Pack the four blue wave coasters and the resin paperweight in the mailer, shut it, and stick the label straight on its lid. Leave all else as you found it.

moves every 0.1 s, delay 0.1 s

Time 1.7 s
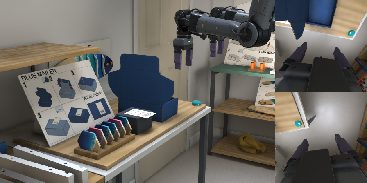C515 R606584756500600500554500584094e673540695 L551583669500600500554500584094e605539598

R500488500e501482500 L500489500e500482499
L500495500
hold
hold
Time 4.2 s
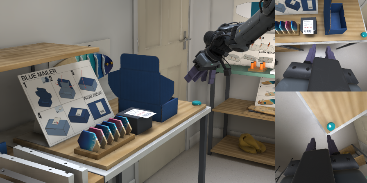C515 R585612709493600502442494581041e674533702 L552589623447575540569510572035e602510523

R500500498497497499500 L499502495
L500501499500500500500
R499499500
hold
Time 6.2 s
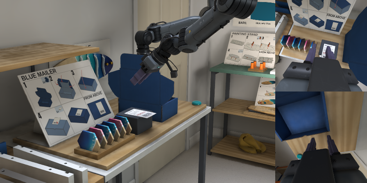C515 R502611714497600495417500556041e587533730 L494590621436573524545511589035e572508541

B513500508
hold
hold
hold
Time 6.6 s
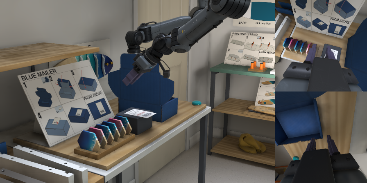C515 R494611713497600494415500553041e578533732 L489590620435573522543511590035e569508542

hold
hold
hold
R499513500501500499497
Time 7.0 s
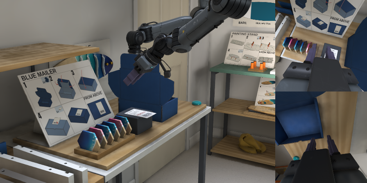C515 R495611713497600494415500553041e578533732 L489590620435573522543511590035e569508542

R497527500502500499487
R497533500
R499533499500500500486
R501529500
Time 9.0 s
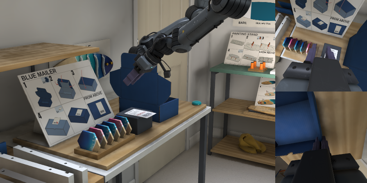C515 R499630714497600497424500565009e574531734 L489590620435573522543511590035e569508542

R538499503500528500500
R540500500500529500500
R541501497500529500500
R541500494499529500500
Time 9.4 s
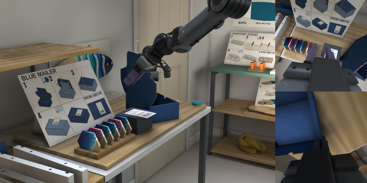C515 R516630715496600499459499591009e594534733 L489590620435573522543511590035e569508542

R541500489499530500500
R540500485500530500500
R538500482500529500500
R536500480500528500500
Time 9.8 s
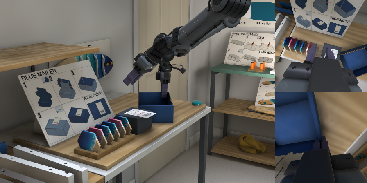C515 R534630710496600500505500600009e613533728 L489590620435573522543511590035e569508542

R532500479500526500500
R526501480500523500500
R518502484500517500500
R512502489500511500525
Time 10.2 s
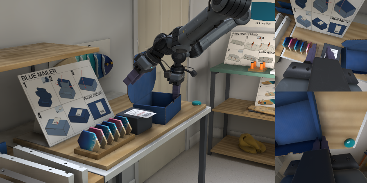C515 R547631701496600502543500590009e623530722 L489590620435573522543511590035e569508542

R506501495500506500500
R502501499
hold
hold
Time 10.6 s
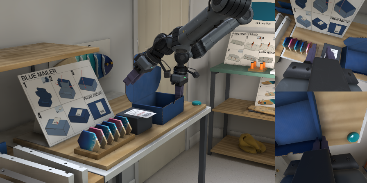C515 R549631699496600502550500587010e625529719 L489590620435573522543511590035e569508542

R500500500
hold
hold
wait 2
R500488500
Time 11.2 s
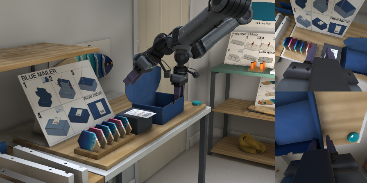C515 R549631699496600502550500587034e625529719 L489590620435573522543511590035e569508542

R501473500
R504462499500498500500
R508456495500496501512
R523464485500488502500
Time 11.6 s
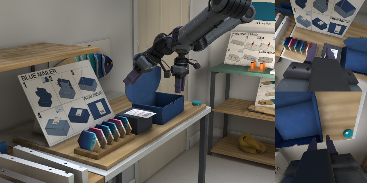C515 R550618698496600502548500588034e629528724 L489590620435573522543511590035e569508542

R538477478500479503524
R543487482500474503500
R540493490500472503525
R533500500499472504500
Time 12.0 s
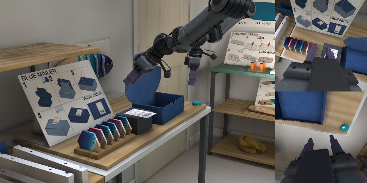C515 R566608691491600500517502599065e634523741 L489590620435573522543511590035e569508542

R526507511499472504508
R520514523500472504500
R513520533499472504500
R506525540499474503500
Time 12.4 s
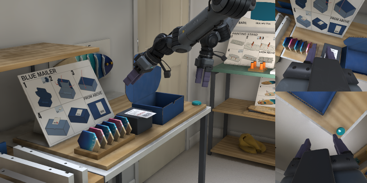C515 R577613698486599494474502596078e639515755 L489590620435573522543511590035e569508542

R501528545499476503500e486488533
R497526544499480503500e483491528
R496523540500485502500e485494520
R496518529500489501500
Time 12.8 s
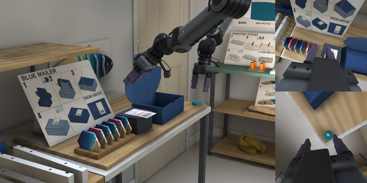C515 R577624717484598488443500582078e634509769 L489590620435573522543511590035e569508542

R496512519499493501500
R498506510
R500502503500499500500
R500500500
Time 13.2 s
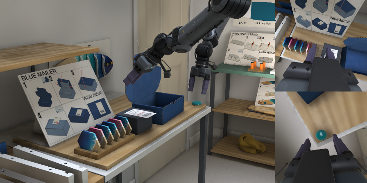C515 R576629724484598486436500577078e631509773 L489590620435573522543511590035e569508542

hold
L500502500500500499500
L497510497499501495500
L493519493497502490500
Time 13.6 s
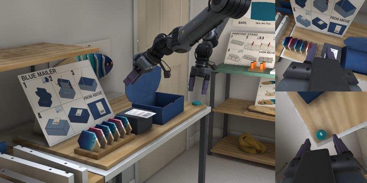C515 R576629724484598486435500576078e630509773 L489591619437574522543510590035e569508542

L490528489495504484500
L489535486494505480500
L489535484494504479500
L491531486494503480500
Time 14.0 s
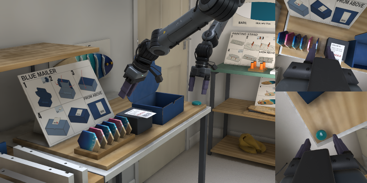C515 R576629724484598486435500576078e630509773 L484606613461591518551505586035e557511545

L493523490496503485500
L495516493497502489500
L499509496
hold
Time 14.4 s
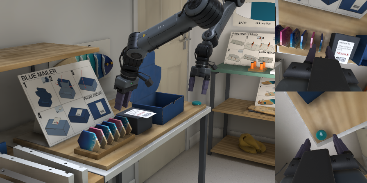C515 R576629724484598486435500576078e630509773 L482614610477596514553500585035e551515551

L501501500500500499500
hold
hold
L500509500500500500496
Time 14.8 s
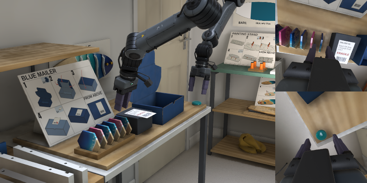C515 R576629724484598486435500576078e630509773 L482614610478597514553500584035e550516552

L500519500500501500489
L501522501
L500522500500500501483
L500520500
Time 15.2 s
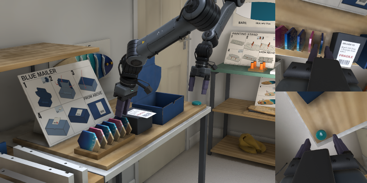C515 R576629724484598486435500576078e630509773 L482622610478597514554500584020e549518555

L500516500
L500508500
L500502500
hold
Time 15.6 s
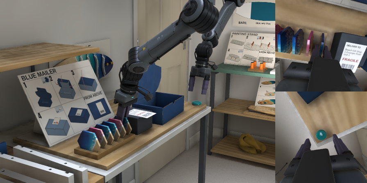C515 R576629724484598486435500576078e630509773 L482628610478596514554500584018e549520558

L500500500500500500482
hold
hold
hold
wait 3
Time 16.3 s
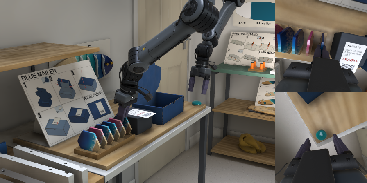C515 R576629724484598486435500576078e630509773 L482628610478596514554500584008e549520558

hold
L500486500
L500469500
L500455499
L502448502501500499500
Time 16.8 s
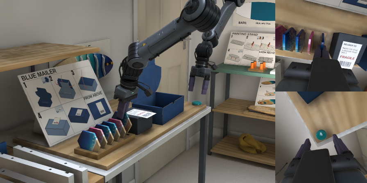C515 R576629724484598486435500576078e630509773 L482621610478596514554500584007e550518555

L511450514504499497500e501489486
L522460528508499494500
L532481542512499492500
L537499550514499491500
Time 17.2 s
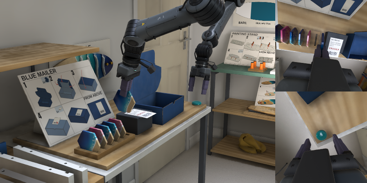C515 R576629724484598486435500576078e630509773 L487600616481596520553493584007e552513549

L538507555515499491500
L535508557516499491500
L531508558516499491500
L528507558515499491500
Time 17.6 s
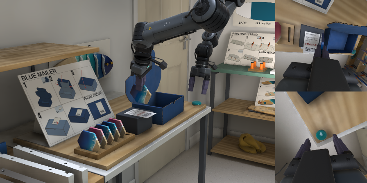C515 R576629724484598486435500576078e631509773 L503601640494591541549467581007e557520557

L525507556514499491500
L521506551513499492500
L516504539510499494500
L511502526507499496500
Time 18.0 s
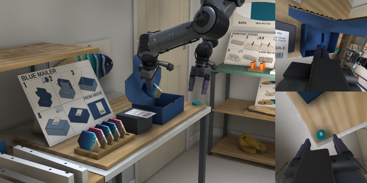C515 R576629724484598486435500576078e630509773 L514604665505580560542444572007e560528570

L506501512
L502500503
hold
hold
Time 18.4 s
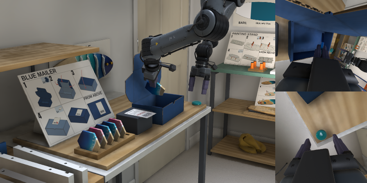C515 R576629724484598486435500576078e630509773 L517605672507576564539439569007e561529574

L503509505
L507519512500501500500
L510524517
L510527519
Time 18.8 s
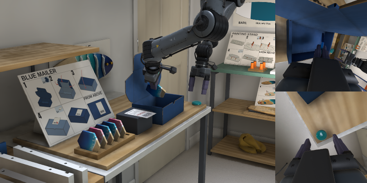C515 R576629724484598486435500576078e630509773 L519609674507576564540438568007e561530577

L511528518
L511527518
L509524515
L507519512
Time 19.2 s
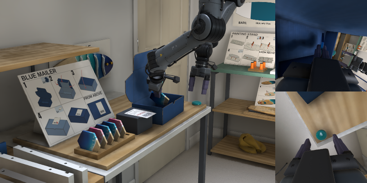C515 R576629724484598486435500576078e630509773 L524622683508576564540438568007e561533586

L506515509
L504512506500500500540
L502507503500500500540
L501502501500500500540
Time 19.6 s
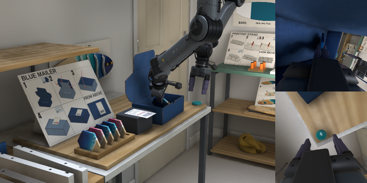C515 R576629724484598486435500576078e630509773 L526629687507576565540438568007e560534593

L500500500500500500540
L500499500500500500540
L500499500500500500540
L500500500500500500540
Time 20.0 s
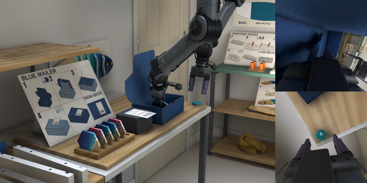C515 R576629724484598486435500576078e631509773 L526629687507576564540438568044e560534593

L500500500500500500540
L500500500500500500540
L500500500500500500534
hold
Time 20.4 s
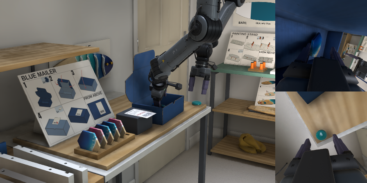C515 R576629724484598486435500576078e630509773 L526629687507576564540438568074e560534593

hold
hold
hold
L500501500
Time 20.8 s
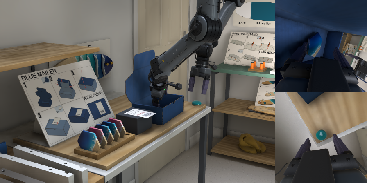C515 R576629724484598486435500576078e630509773 L526629687507576564540438568094e560534593

L499507497
L497512494
L494508490
L492501488
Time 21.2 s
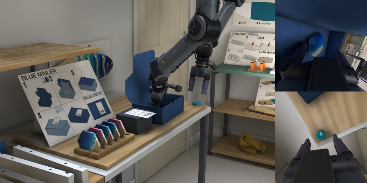C515 R576629724484598486435500576078e630509773 L526632686507576564540438568094e559534594

L494498491
L498499497
hold
hold
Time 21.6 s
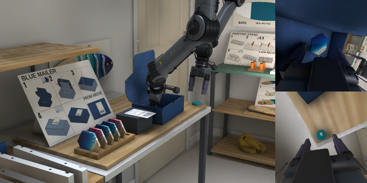C515 R576629724484598486435500576078e630509773 L524632683507576565540438568094e558534592

L498488496500500500495
L495474491500500500486
L492463485
L489457480499500500482
